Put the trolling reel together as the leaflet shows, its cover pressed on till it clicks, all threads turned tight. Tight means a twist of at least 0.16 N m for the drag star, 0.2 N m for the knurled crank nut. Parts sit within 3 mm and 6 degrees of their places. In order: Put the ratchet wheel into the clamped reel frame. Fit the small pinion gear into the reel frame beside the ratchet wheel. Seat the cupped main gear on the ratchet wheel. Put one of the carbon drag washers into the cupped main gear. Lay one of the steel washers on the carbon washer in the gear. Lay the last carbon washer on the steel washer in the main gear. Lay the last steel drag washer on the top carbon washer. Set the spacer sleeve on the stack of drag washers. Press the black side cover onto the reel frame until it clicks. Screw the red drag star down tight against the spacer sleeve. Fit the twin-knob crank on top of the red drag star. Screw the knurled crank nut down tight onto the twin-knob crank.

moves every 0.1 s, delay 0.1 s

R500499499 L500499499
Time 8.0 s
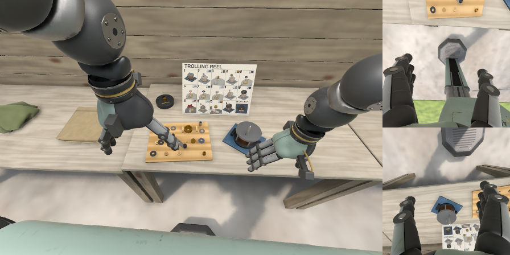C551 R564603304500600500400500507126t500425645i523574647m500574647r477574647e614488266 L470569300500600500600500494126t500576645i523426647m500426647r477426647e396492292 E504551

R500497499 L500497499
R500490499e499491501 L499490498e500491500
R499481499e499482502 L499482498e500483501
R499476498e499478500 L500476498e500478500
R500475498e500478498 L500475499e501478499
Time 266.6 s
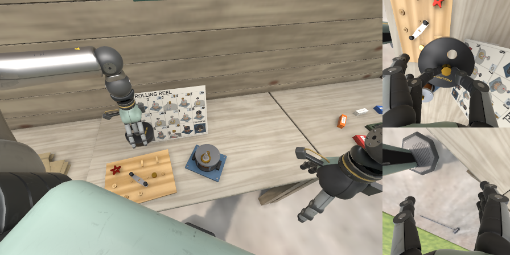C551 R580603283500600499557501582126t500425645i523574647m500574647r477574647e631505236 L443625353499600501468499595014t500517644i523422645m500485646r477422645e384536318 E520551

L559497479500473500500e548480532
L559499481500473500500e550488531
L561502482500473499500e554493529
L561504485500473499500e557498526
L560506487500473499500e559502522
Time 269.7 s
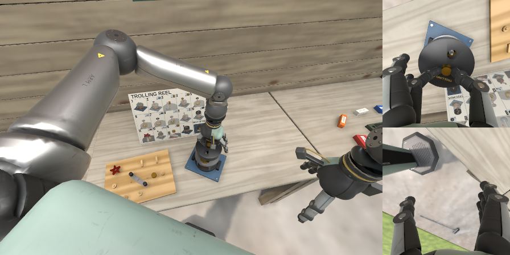C551 R580603283499600499557501582126t500425645i523574647m500574647r477574647e630505235 L519641346499600500401498512014t500517644i523422645m500485646r477422645e454538344 E520551

L498504500
L499505499500501499500
L499505499
L499504499
L499504499
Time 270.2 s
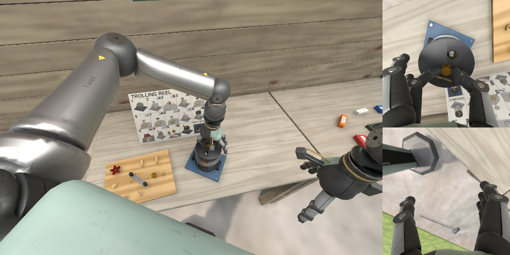C551 R580603283500600499557501582126t500425645i523574647m500574647r477574647e631505235 L519644346500600500401500514014t500517644i523422645m500485646r477422645e453540344 E520551

L499504499
L499504500
L499504500e503502500
L499505499e503501500
L499504499
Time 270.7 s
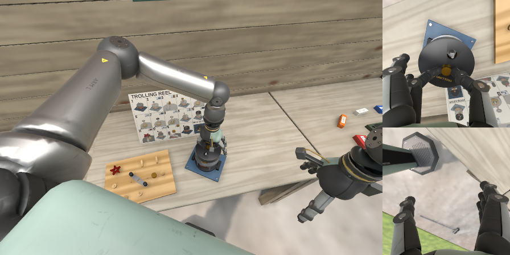C551 R580604283500600499557501582126t500425645i523574647m500574647r477574647e631506235 L519647346500600500401500514014t500517644i523422645m500485646r477422645e453542344 E520551

L499504499
L499504499
L498505499
L498504499
L499504499
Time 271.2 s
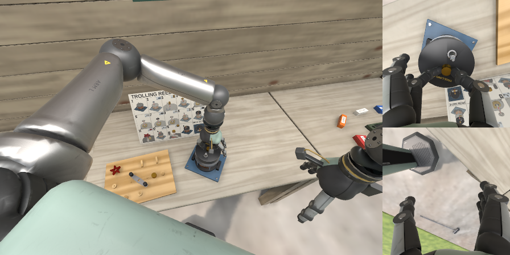C551 R580604283499600499557501582126t500425645i523574647m500574647r477574647e631505236 L519650346500600500401500514014t500517644i523422645m500485646r477422645e454543344 E520551

L499504499
L499504499
L499504499
L499504499
L499503499
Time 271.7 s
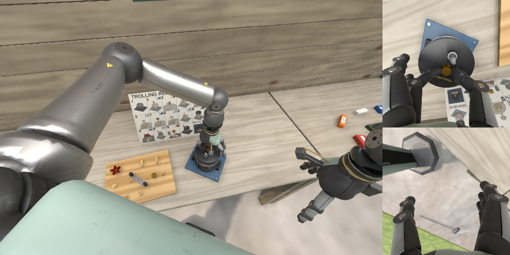C551 R580604283499600499557501582126t500425645i523574647m500574647r477574647e630505236 L519653346500600500401500514014t500517644i523422645m500485646r477422645e455545344 E520551

L499502499
L499501499
L499501499
L499501499
L499501499
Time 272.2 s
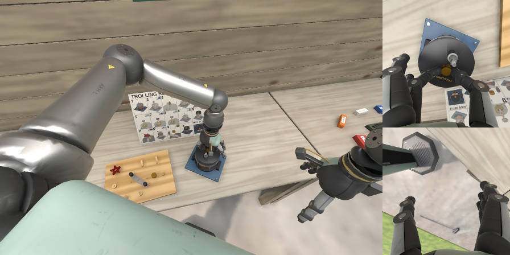C551 R580604283499600499557501582126t500425645i523574647m500574647r477574647e631505236 L519654346500600500401500514014t500517644i523422645m500485646r477422645e455546344 E520551

L499499499
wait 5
L499500499
L499503499
L499506499
L499508499
L499511499
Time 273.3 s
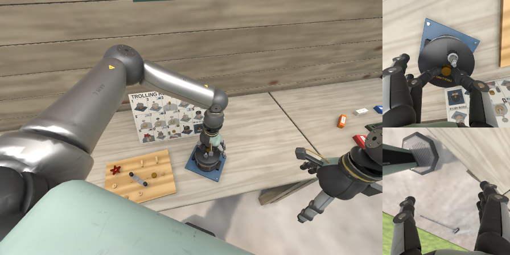C551 R580604283500600500557501582126t500425645i523574647m500574647r477574647e631506236 L519655347500600501401500514014t500517644i523422645m500485646r477422645e455547345 E520551

L499512499
L499512499
L498513499
hold
L498513499
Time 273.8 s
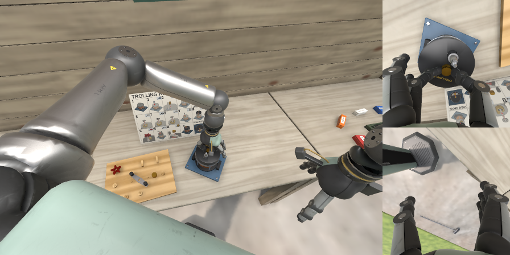C551 R580604284500600500557501582126t500425645i523574647m500574647r477574647e631506237 L519655348499600501401499514014t500517644i523422645m500485646r477422645e456547345 E520551

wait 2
L499501500
L498502499499500499500
L498500499
L498497499
L498496499500500499500
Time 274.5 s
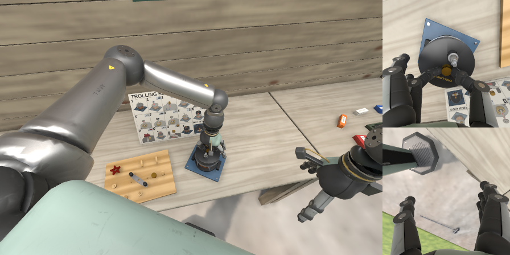C551 R580604283499600499557501582126t500425645i523574647m500574647r477574647e630505236 L519655346500600500401500514014t500517644i523422645m500485646r477422645e455547344 E520551

hold
hold
hold
L499497499
hold
hold
L499499499
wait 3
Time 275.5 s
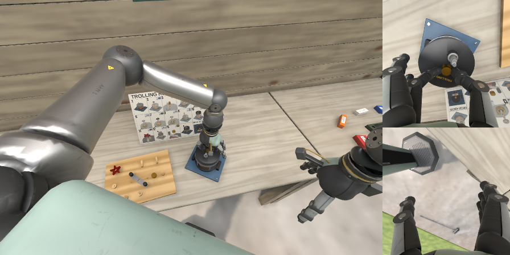C551 R580604283499600499557501582126t500425645i523574647m500574647r477574647e631505235 L519655346500600500401500514014t500517644i523422645m500485646r477422645e454547344 E520551

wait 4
L499499499t500485494m500522490
Lt500496499m500507498
Lt500501500m500499500
hold
Lt500501500
Lm500500499
Lt500503500m500497500
Lt500506500i500491495m500494500r500491495
Lt500507500i500484491r500486492
Lt500505500i500483490r500483490
L499498499i500485490r500487491
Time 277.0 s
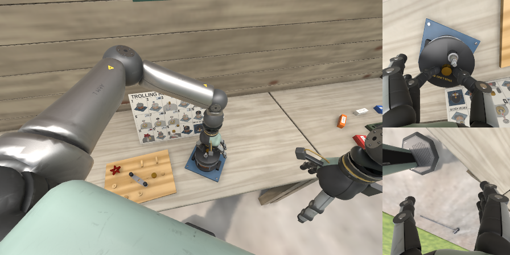C551 R580604283499600499557501582126t500425645i523574647m500574647r477574647e631505236 L519655346500600500401500514027t500523645i523415641m500479646r477416642e454547344 E520551

L498490499t500506500i500490493m500496500r500489492
L496480499i500493495m500495500r500492494
L487470499500503500500t500504500r500494495
L475466497500507500500
L458472495500513500500i500499499
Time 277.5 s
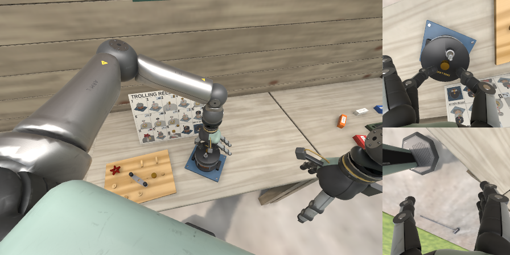C551 R580604283499600499557501582126t500425645i523574647m500574647r477574647e630505235 L516647346500600500401500515039t500530645i523399631m500473647r477398630e451543345 E520551

L445484494499517500500i500499499e449484496
L438494493499519500500r500498498e445489492
L438500493499519500500e444495489
L439505493499519500500r500498498e444501485
L440508493500519500500r500495496e445504481
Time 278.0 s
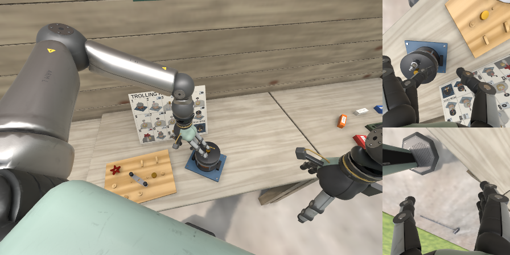C551 R580604283499600499557501582126t500425645i523574647m500574647r477574647e631506236 L489639343501600499411501545040t500530645i523398629m500472647r477402633e423535341 E520551

L439511492500519500500e447507477
L441511493500519500500
L440515492500519500500e449519468
L441516492500519500500r500498498e450522463
L442517493500519500500e454520460
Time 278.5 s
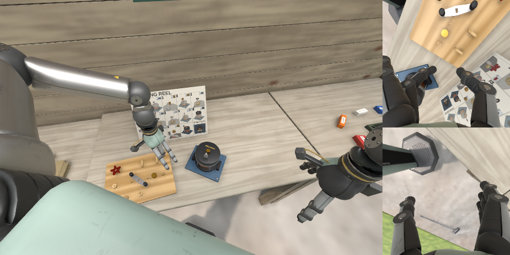C551 R580604283499600499557501582126t500425645i523574647m500574647r477574647e631506236 L457646339501600498432502573040t500530645i523398629m500472647r477399631e393540327 E520551

L441518493500519500500e459519458
L442520493500518500500r500498498e465515456
L445522492500518500500r500497497e473514459
L447523493500518500500
L451523493500516500500
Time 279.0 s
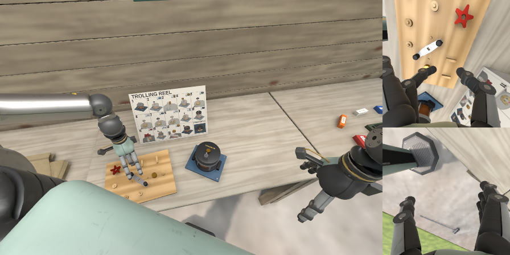C551 R580603283500600499557501582126t500425645i523574647m500574647r477574647e631505236 L426656335501600497461504592040t500530645i523398629m500472647r477400631e371549302 E520551

L456523494500514500500
L465521495500512500500
L474519496500509501500
L482517497501506501500
L491513498501503500500
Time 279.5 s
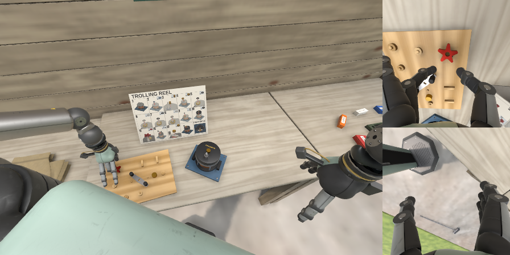C551 R580603284500600499557501582126t500425645i523574647m500574647r477574647e631505236 L404669332501600495484505599040t500530645i523398629m500472647r477399631e366552291 E520551

L497508499
L500503499500501500500
hold
hold
hold
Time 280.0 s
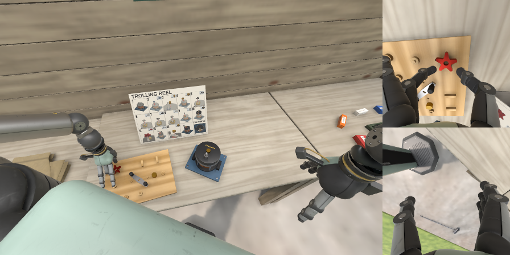C551 R580603283500600499557501582126t500425645i523574647m500574647r477574647e631505236 L401673332500600496487504599040t500530645i523398629m500472647r477399631e366552292 E520551

hold
L501498499
L502498499
hold
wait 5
L502504498500499500500
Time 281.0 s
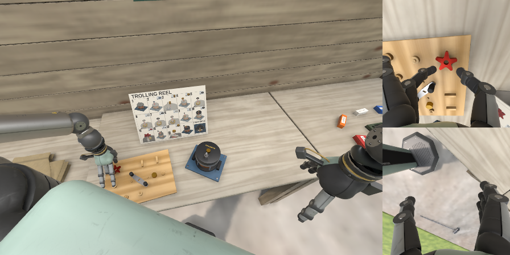C551 R580603283500600499557501582126t500425645i523574647m500574647r477574647e631505236 L402673332500600496487504599040t500530645i523398629m500472647r477399631e366552292 E520551

L502509497
L502513498
L501514499t500498500m500502500r500498498
L501511499t500495500m500505500
L501506498
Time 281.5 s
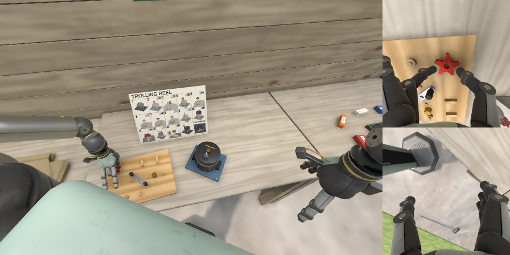C551 R580603283500600499557501582126t500425645i523574647m500574647r477574647e631505236 L402679332500600495486505599039t500530645i523398629m500473647r477400631e368553296 E520551

L500502498501499500500t500495500m500505500
Lt500495500m500505500
Lt500495500m500505500
Lt500495500m500505500
Lt500501500m500505500
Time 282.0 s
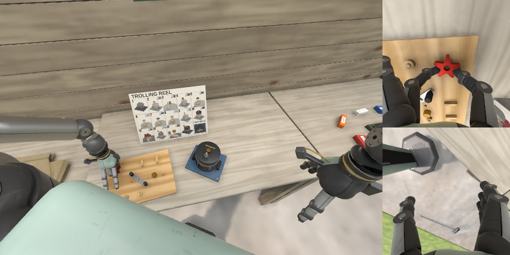C551 R580603283500600499557501582126t500425645i523574647m500574647r477574647e631505236 L402680332501600496486504599026t500523645i523398629m500480647r477400632e368553297 E520551

L501499499t500497499m500505498
Lt500492497i500504504m500511495r500500499
Lt500486496i500506505m500517493r500503503
Lt500490497i500506505m500511496r500506505
Li500506505m500511496r500506505
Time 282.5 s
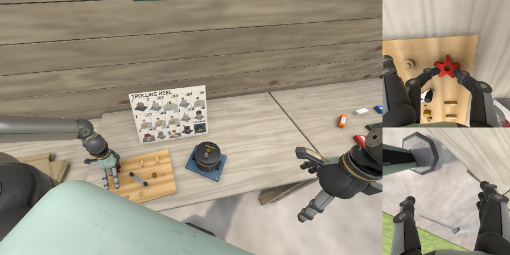C551 R580603283500600499557501582126t500425645i523574647m500574647r477574647e631505236 L402680332501600496486504599022t500522645i523401633m500483646r477403634e368553297 E520551

Li500506505m500512496r500506504
Li500507505r500505503
L500498499i500506504r500504502
L500490499r500506503
L503480499i500504503r500507504
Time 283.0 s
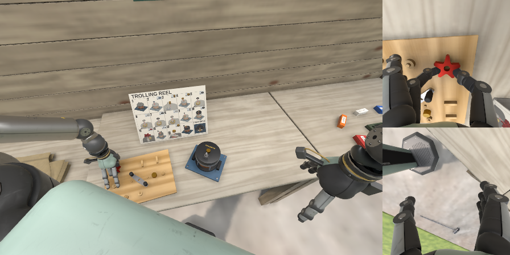C551 R580603283500600499557501582126t500425645i523574647m500574647r477574647e631505236 L402680331500600496486504599022t500522645i523410639m500482646r477411640e368553296 E520551

L512467499i500505503r500507504
L524457500i500504502r500507503
L538457501t500491497i500501500m500513496
L550463502t500489496i500501500m500515494r500503501
L557470503t500488496i500503502m500517494r500502501
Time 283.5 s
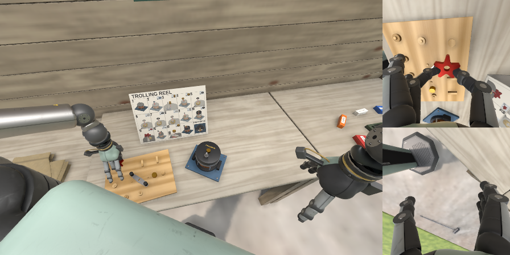C551 R580603284500600499557501582126t500425645i523574647m500574647r477574647e631505236 L415661333501600497486503599022t500521645i523415642m500482646r477421644e366552293 E520551

L559475503500500501500i500505502m500518493
L560478502t500488496i500504502
L562481501
L562483500i500503501
L563485501
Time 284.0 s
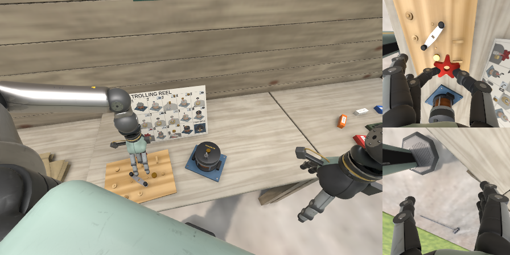C551 R580603283500600499557501582126t500425645i523574647m500574647r477574647e631505236 L447648334499600497486503599021t500521644i523419644m500482646r477423645e381549316 E520551

L562487502500500501500e559488544
L563489502e564484540
L563490502e564484532
L564491502e564488525
L562493502e566486518
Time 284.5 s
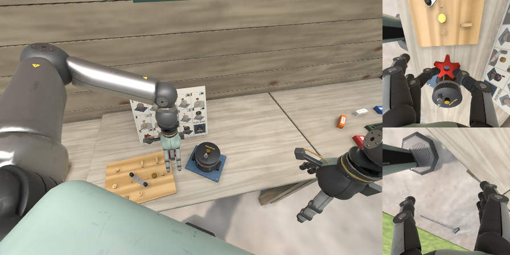C551 R580605283500600499557501582126t500425645i523574647m500574647r477574647e631506236 L481644336498600497486503599021t500521644i523422645m500482646r477423645e413544338 E520551

L560494502501501500500e565487512
L555495502e558493507
L546498501500500500500e547500503
L536500501
L527502501
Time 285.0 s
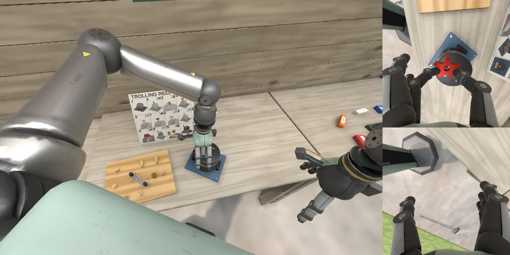C551 R580604283500600499557501582126t500425645i523574647m500574647r477574647e630505236 L510641338497600497486502599021t500521644i523422645m500482646r477423645e444538345 E520551

L517503500
L509503500501500500500
L503502499
L499500499
hold
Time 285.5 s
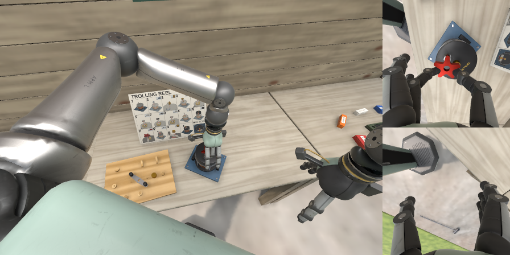C551 R580604283500600499557501582126t500425645i523574647m500574647r477574647e630505236 L518642339497600498486501599021t500521644i523422645m500482646r477423645e454540344 E520551

hold
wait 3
L498500499
L497500500
hold
hold
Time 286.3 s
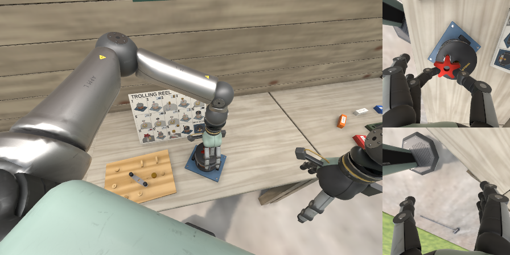C551 R580604283499600499557501582126t500425645i523574647m500574647r477574647e630505236 L517643339497600498486501599021t500521644i523422645m500482646r477423645e454540344 E520551

L499499499
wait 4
L499500499
L499502499499500499500
L499504499
L499504500
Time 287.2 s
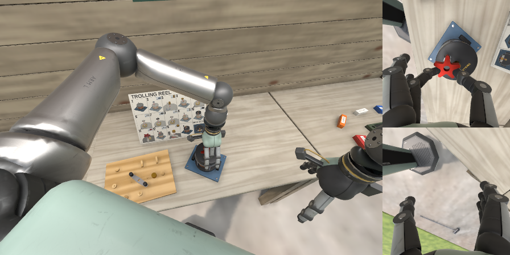C551 R580604283499600499557501582126t500425645i523574647m500574647r477574647e630505236 L517643339497600497486502599021t500521644i523422645m500482646r477423645e453540344 E520551

L499504499
L499504499
L499504499
L498504499
L498504500
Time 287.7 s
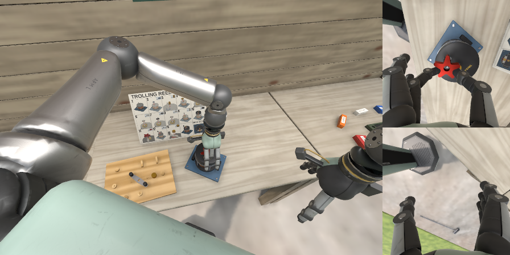C551 R580604283499600499557501582126t500425645i523574647m500574647r477574647e630505236 L517646339497600497486502599021t500521644i523422645m500482646r477423645e454542344 E520551

L499504500
L499504499
L499504499
L499504499
L499503499
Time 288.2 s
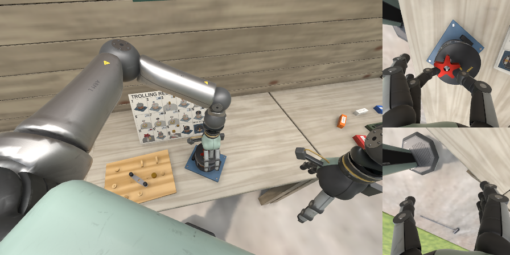C551 R580604283499600499557501582126t500425645i523574647m500574647r477574647e631505236 L517649339497600497486502599021t500521644i523422645m500482646r477423645e454544344 E520551

L499502499
L499502499
Lt500492497m500512496
L499499499t500495498m500507498
Lt500494498m500509497
hold
Lt500493498
hold
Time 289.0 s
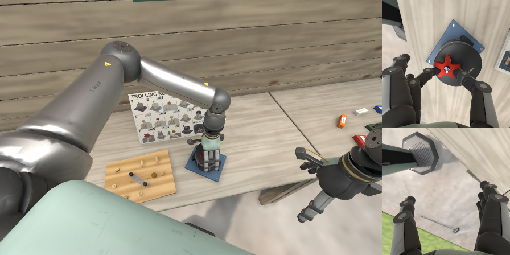C551 R580604283499600499557501582126t500425645i523574647m500574647r477574647e631505236 L517650339497600497486502599022t500522645i523422645m500482646r477423645e454545344 E520551

hold
L499500499500503500500t500494498m500508497
L499500498500517500500i500499500m500507498r500499499
L499500497500532500500r500498499
L498500496500543500500i500498499
L498500496500550499500m500508497
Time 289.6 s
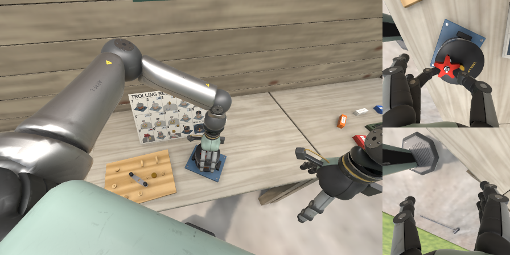C551 R580604283500600499557501582126t500425645i523574647m500574647r477574647e631505236 L517650338497600498519503598022t500522644i523421645m500482646r477422645e455543344 E520551

L497500496500550499500t500492498i500500499m500510497e506487498
L497500497501544499500t500494498i500501500m500508497e506486498
L497500497501528498500t500498499m500503499
L497500497500509497500t500501500i500499500m500499500
L497500496
